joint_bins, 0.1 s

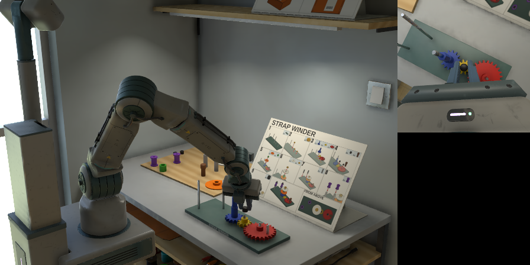R joints 99 36 61 121 -2 33 -76, 424 -261 91, 43 28 -86, 53 -85 -1, 17. Torso joints 486. Base. Camera -577 -1307 793, 59 75 -30, 79 -62 -1

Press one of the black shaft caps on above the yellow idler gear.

128 128 128 128 128 127 128 0 128 128 128 128
